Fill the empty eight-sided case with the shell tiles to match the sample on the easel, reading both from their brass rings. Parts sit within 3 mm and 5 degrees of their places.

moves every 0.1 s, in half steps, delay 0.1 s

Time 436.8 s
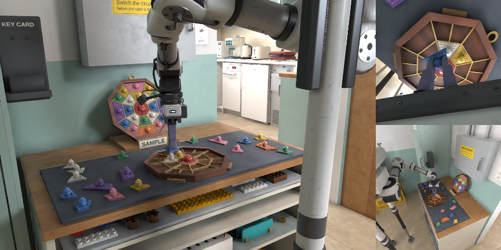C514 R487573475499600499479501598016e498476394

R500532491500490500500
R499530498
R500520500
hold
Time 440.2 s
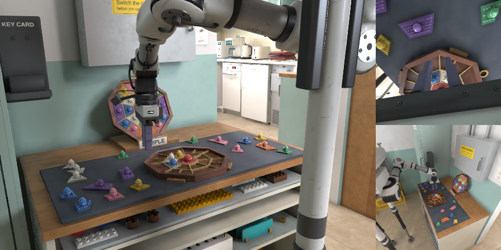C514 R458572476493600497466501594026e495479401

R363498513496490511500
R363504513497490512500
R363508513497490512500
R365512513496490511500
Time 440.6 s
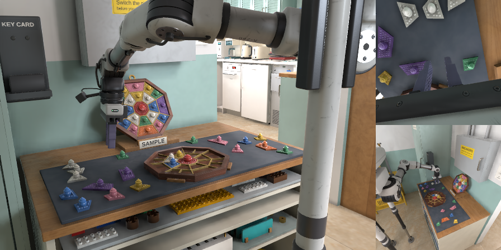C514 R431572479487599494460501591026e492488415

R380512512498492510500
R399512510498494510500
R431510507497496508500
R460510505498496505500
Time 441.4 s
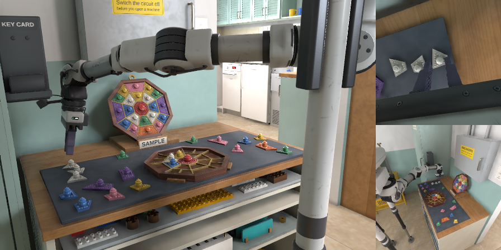C514 R408578481482598490454500589026e493503438

hold
hold
R497516499500498500500
R497530497500496500500
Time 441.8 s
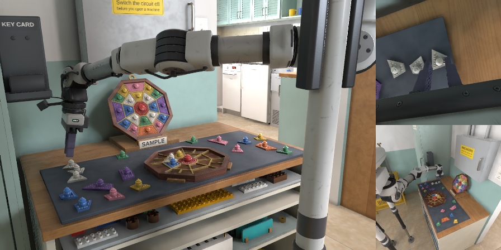C514 R408580481482598490453500589026e493504438

R499536498
R500530500
R500518500
hold
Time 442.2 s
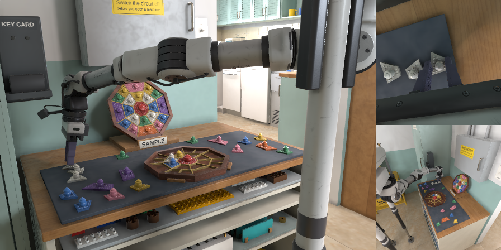C514 R408585481482598490453500588026e493508440

hold
R500500500501500502475
hold
hold
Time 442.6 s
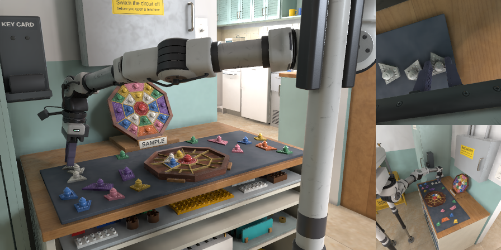C514 R408585481481598490453500588025e493507439

hold
hold
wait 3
R500482500
R502464499
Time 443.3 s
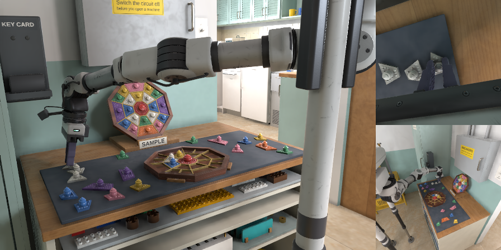C514 R408585481481598490453500588016e493507439

R508452499
R521454497499504498500
R543456494499508498500
R568460489500512500500
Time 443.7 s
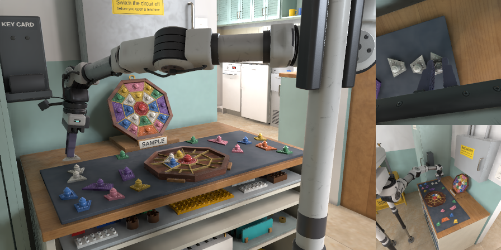C514 R412575481481598490455500589016e491497430

R596470483500514500500
R614482481499518498500
R625492481499520498500
R628494482501520497500e519450421
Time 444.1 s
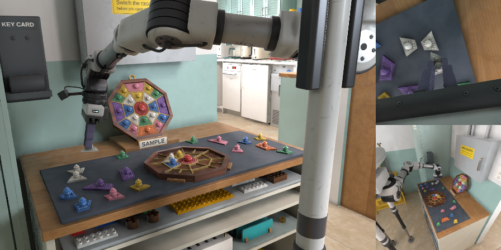C514 R430571477479598492465500594016e493482410

R627496480501520497500
R627500480499520498500
R627504480499520498500e518490437
R626506483499520498500e515502441
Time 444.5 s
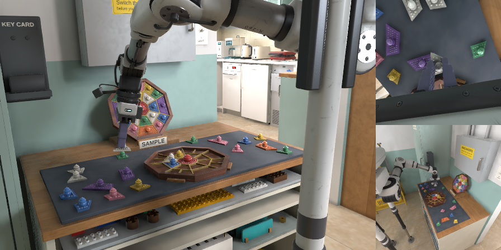C514 R459570473478598496480500598016e498475397

R626510483501520497500e515504450
R623510482500520500500e513512455
R611512483500518500500e509516465
R593512487500516500500e505508478
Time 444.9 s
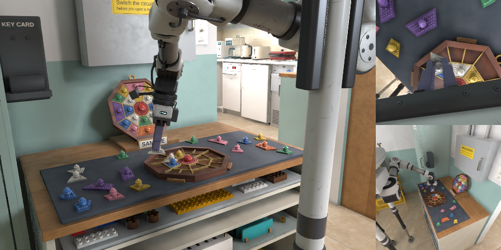C514 R484572469478598499494499600016e500477387

R564518491499510498500
R538526496499506498500
R515530500
R504530500
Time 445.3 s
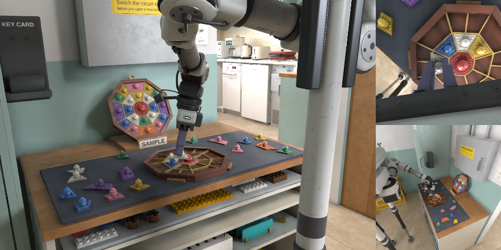C514 R493577468479598500499500600016e500479387

R500522500
hold
hold
hold
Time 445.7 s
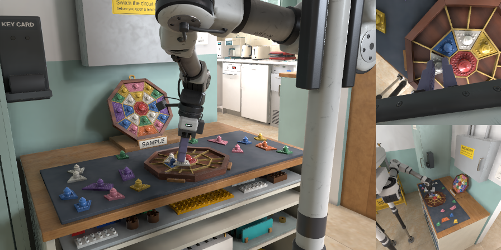C514 R493579468479598500499500600016e499481387

R500506500
R500512500502500499500
R501518502
R500516500
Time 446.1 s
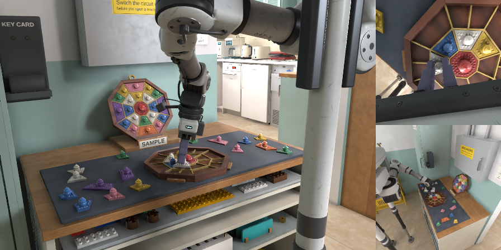C514 R493581468479598501499499600016e499482387

hold
R500504500
hold
hold
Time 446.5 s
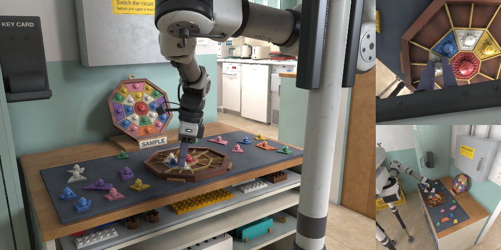C514 R494583468479598501499499600016e498483387

hold
R500502500500500500510
hold
hold
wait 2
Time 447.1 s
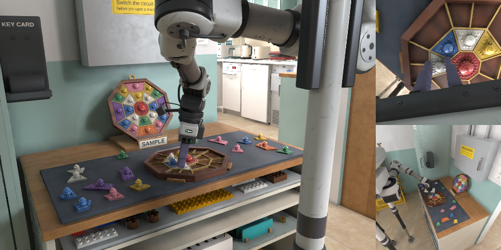C514 R494583468479598501499499600026e498483387

hold
R500484500
R501466502
R501456508
R502460519499500498500
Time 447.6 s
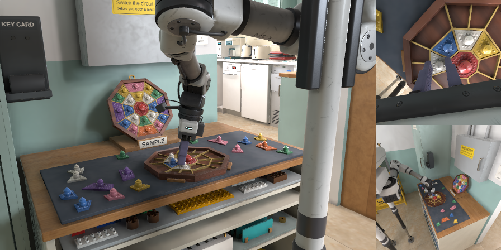C514 R494578468479598501499499600026e499480387

R506472543500498496500
R512482569499498494500
R515488596500498491500
R518490613500498491500
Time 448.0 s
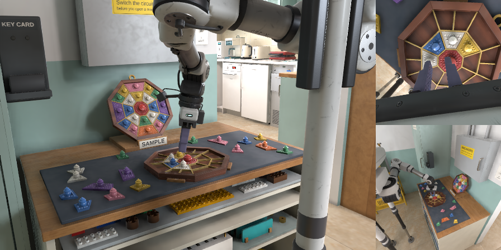C514 R496573481483599500498499600026e496480398

R519492619500496489500
R519494619500496489500
R517498620501496488500
R519502619502496490500
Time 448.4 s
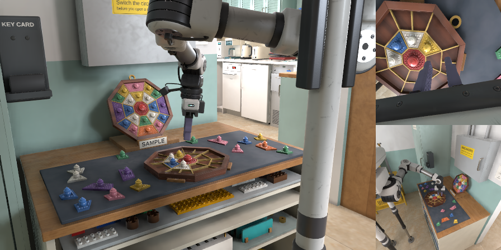C514 R499572502490599499495500600026e492485420

R519506619502496490500
R518508617502496490500
R516510604502498490500
R515510586501498493500
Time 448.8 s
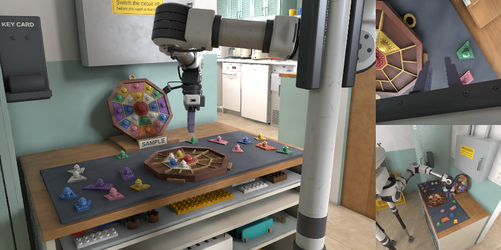C514 R502573526497600500492500600026e494492442

R508510558
R504512533501498497500
R499520513
R499526503
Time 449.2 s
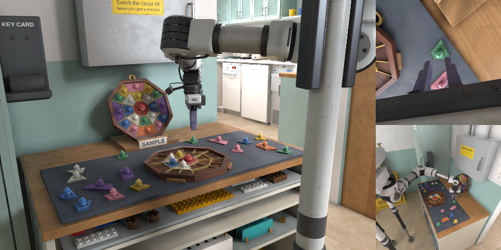C514 R504576537500600500491500600026e496495450

R500520500
R500508500
hold
hold
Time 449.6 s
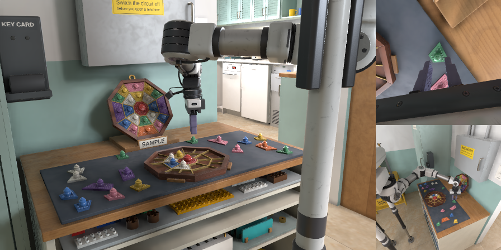C514 R504579537500600500491500600026e496497450

R497514499501502502500
R497530497
R497536499500502500500
R500532500
R500520500
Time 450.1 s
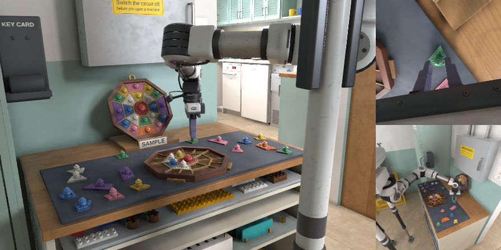C514 R504584537500600500492500600026e496500450

hold
hold
R500498500500500500475
hold
hold
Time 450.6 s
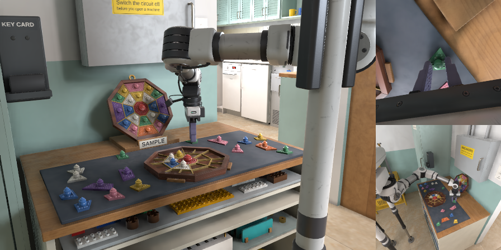C514 R504586537500600500493500600025e496500450

R500500500
hold
hold
R500484500
R499466498
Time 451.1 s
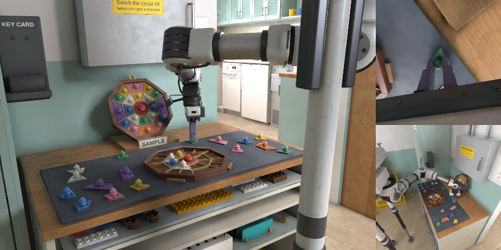C514 R504584537500600500492500600016e496500450

R499452494500506500500
R502452486500516500500
R501454473500536500500
R500460456500554500500
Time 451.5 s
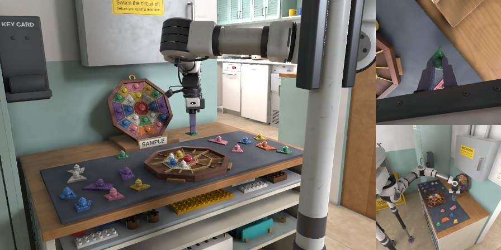C514 R504576534500600501505500600016e495494446

R501472438500574500500
R501484429500588500500
R501492425500594500500
R500494423500596500500
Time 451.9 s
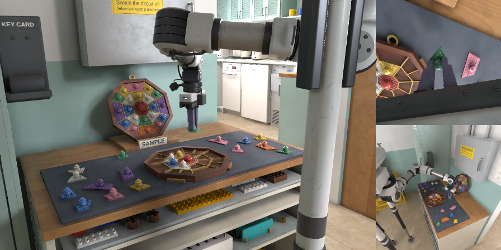C514 R504571519500600501565499576016e492491433

R500496423500596500500
R501496425500596500500
R501498425498596501500
R501500425498596501500e501500425
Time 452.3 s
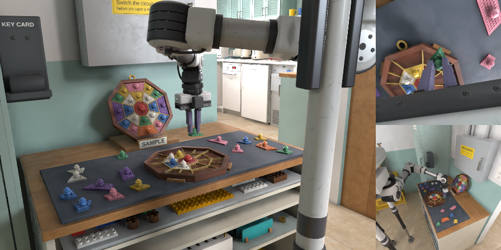C514 R504570503500600501598500518016e492489418

R500502423500596500500
R500504423500596500500
R500506423500596500500
R501508425500594500500
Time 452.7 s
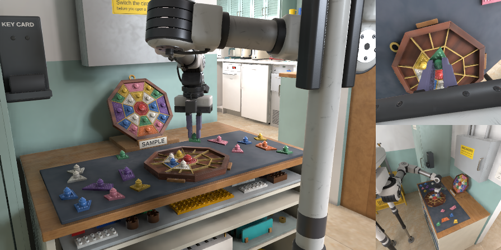C514 R504571488500600501588500452016e493489402

R501508425500594500500
R502508427498594501500
R501508434498584501500
R499508445500570500500
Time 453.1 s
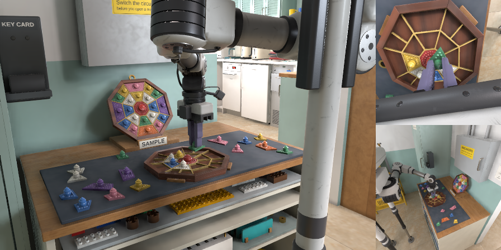C514 R505573475500600500549500413016e497488388

R499516463500548500500
R499524478500528500500
R500532491
R501532497
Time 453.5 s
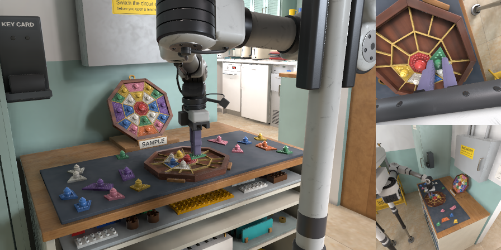C514 R505578469501600501527500404016e499490383

R500520500
hold
R500500500
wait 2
R500504500498500501500
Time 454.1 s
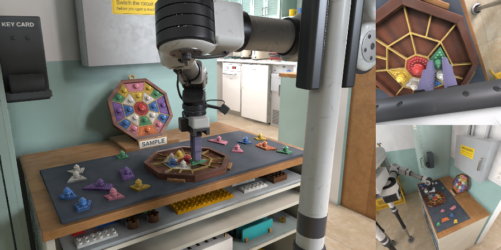C514 R505580469500600501527500404016e499491383

R500506500
R500510500
R500512500
R500514500
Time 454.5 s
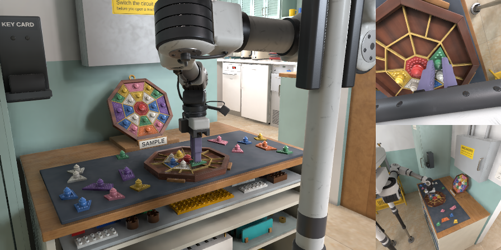C514 R505581469500600500527500404016e498492384

R501512502
R500508500
R500504500
hold
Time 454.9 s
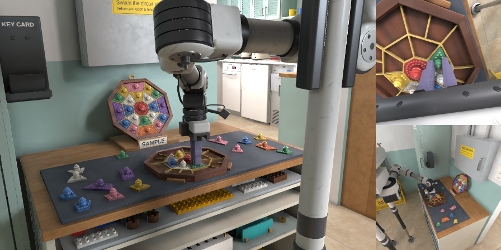C514 R505583469500600500527500404016e498493385

hold
R500502500
R500502500501500502510
hold
hold
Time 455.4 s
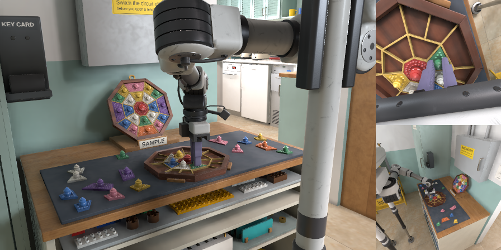C514 R505583469499600500527500404026e498493385

hold
hold
hold
R500484500
R500466500
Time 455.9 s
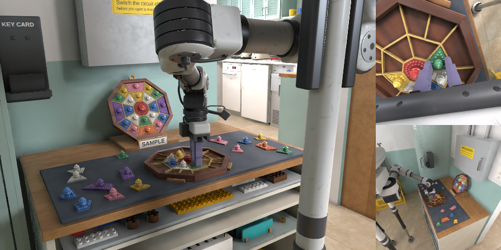C514 R505583469499600500527500404026e498493384

R493454499
R480454496498498501500
R455466492497494503500
R428480491498490505500e505494491
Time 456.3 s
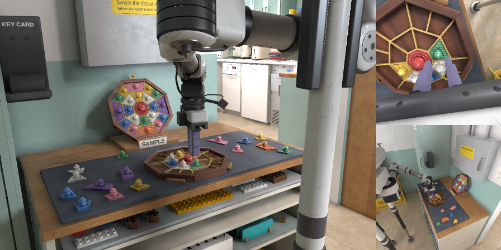C514 R498573468498600499530500405026e499487383

R402490487498486505500
R385492484499484507500
R377492481497484508500
R377492481497484508500
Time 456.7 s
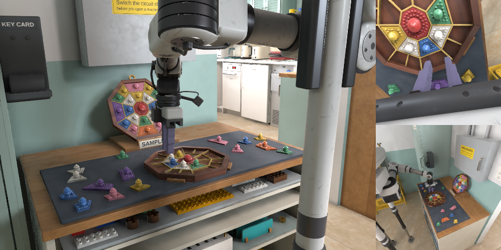C514 R478572466494600497539500408026e500487382

R376494483495484509500
R376498483496482511500
R376502483496482511500
R377506481495482509500
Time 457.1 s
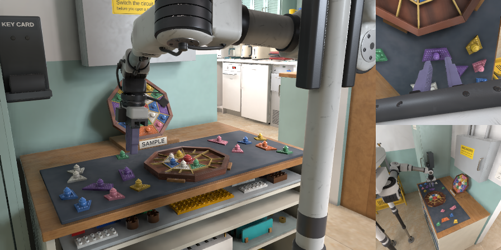C514 R450572461488599493551500414026e497488387

R376508483495484509500
R379510484495484509500
R392512485497486508500
R410510486497488508500
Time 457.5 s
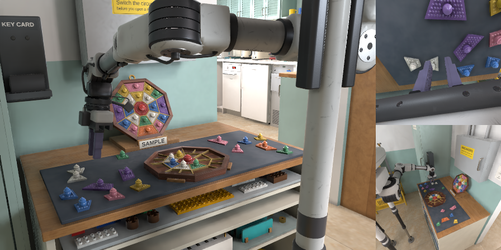C514 R429573458485598489559499420026e494493397

R439508492498492505500
R465510496
R487518499499498503500
R496526500
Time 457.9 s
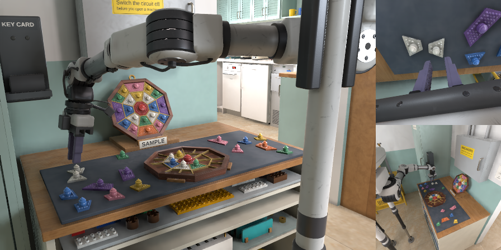C514 R420576457484598487563500422026e492496403

R500520500
R500510500
hold
hold
R498514501
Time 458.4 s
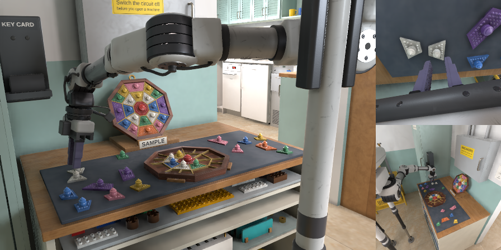C514 R420578457483598487563500422026e492497403

R496528502
R498536501
R500532500
R500520500
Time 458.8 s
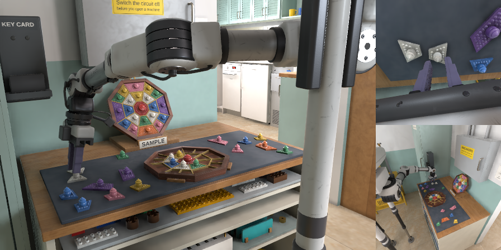C514 R420584457483598487563500422026e492501404

hold
hold
R500500500500500500475
hold
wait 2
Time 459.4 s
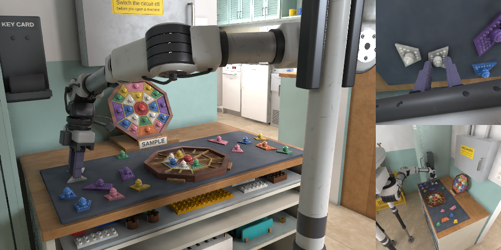C514 R420585457483598487563500422026e492501405

hold
hold
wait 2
R500482500
R502464499
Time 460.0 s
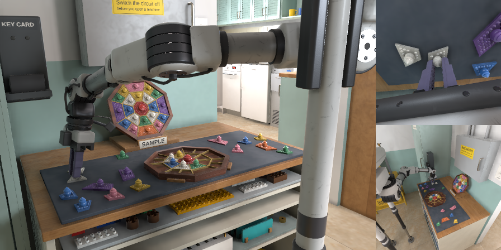C514 R420585457483598487563500422016e492501404

R509452500500498500500
R521452504500494500500
R549456511500486500500
R578460517500478500500e508468470
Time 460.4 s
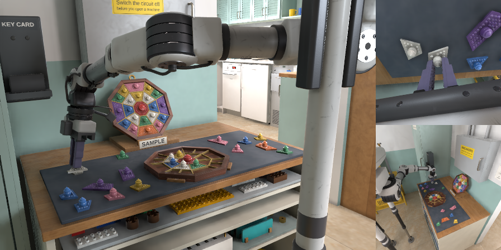C514 R423576458483598486565501424016e493494401

R606472520499470498500e510468469
R623484524499464498500
R632492526499462498500
R636496529501462497500
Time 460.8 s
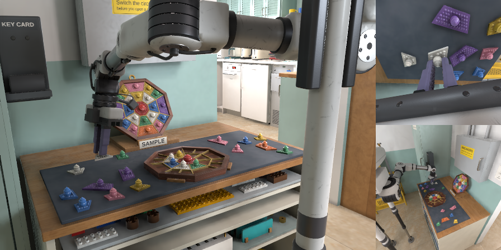C514 R444571462486598483580501440016e495487395

R633496528501460497500
R633500528499460498500
R635504527499462498500
R635506527499462498500e497498517
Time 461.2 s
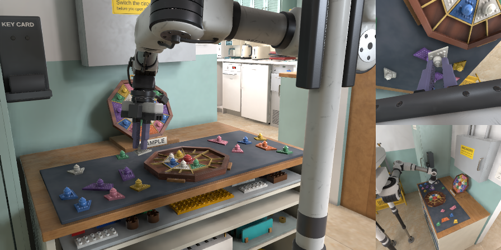C514 R472570468491598480593501463016e496484395

R633508528499460498500e494506520
R631510528499462498500
R617512526500466500500
R597512520502472499500
